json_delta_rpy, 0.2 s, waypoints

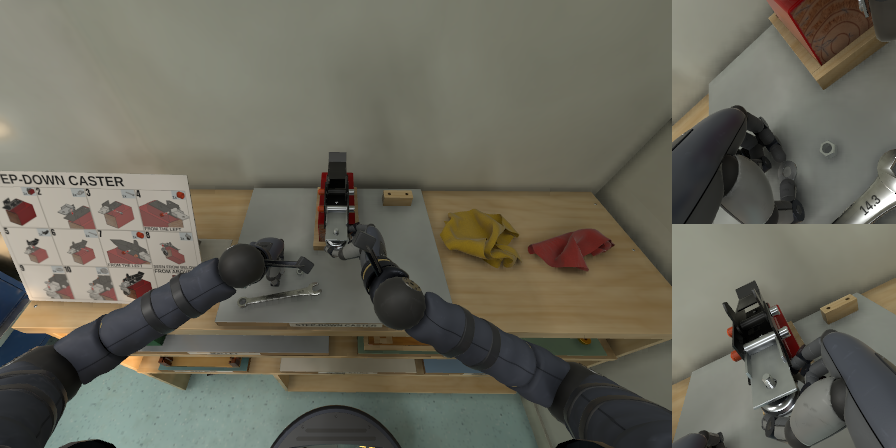R 476 -4 141, 47 71 -53, 83 -55 -1, 25, tips 15 19 124, 15 72 125, 6 45 63, -10 42 56, -22 42 51. L 472 138 20, 1 0 -100, -100 2 -1, 11, tips 17 -25 106, 18 -59 107, 7 -44 72, -10 -40 64, -21 -39 58. Base. Head 0 50. Camera 127 0 607, 64 0 -77, 0 -100 0

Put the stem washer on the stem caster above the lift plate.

{"right": {"position": {"x": -0.1, "y": 0.3, "z": 0.4}, "rotation": {"roll": -0.1, "pitch": -0.1, "yaw": 0.1}, "grip": 0.10, "thumb": {"thumb_x": 1.6, "thumb_y": 18.0, "thumb_z": -3.6}, "index": {"index_x": 2.8, "index_y": -19.6, "index_z": -4.9}, "middle": {"middle_x": 0.0, "middle_y": 0.1, "middle_z": 0.0}, "ring": {"ring_x": -0.5, "ring_y": -0.5, "ring_z": 0.7}, "little": {"little_x": 0.4, "little_y": 0.0, "little_z": -0.1}}, "left": {"position": {"x": -2.0, "y": 0.1, "z": 4.9}, "rotation": {"roll": 0.2, "pitch": 0.4, "yaw": 0.2}, "grip": 0.00, "thumb": {"thumb_x": -0.1, "thumb_y": -1.9, "thumb_z": -1.0}, "index": {"index_x": 1.1, "index_y": 5.0, "index_z": -1.0}, "middle": {"middle_x": 0.0, "middle_y": 0.0, "middle_z": -3.0}, "ring": {"ring_x": 0.0, "ring_y": 0.0, "ring_z": -3.0}, "little": {"little_x": 0.4, "little_y": 0.6, "little_z": -1.7}}, "head": {"pan": -0.1, "tilt": 0.0}}
